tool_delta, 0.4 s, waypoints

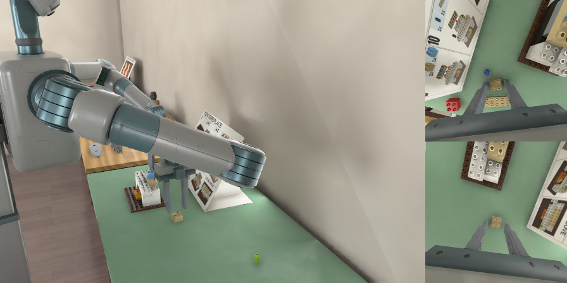R -125 623 1080, 0 100 0, 88 0 48, 47. L -241 654 1438, 0 100 0, -66 -1 -76, 48. Base. Camera 675, 0 34 94, 100 0 0

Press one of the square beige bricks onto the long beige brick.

R500500500500499502500 L500500501500500500463 B500499500
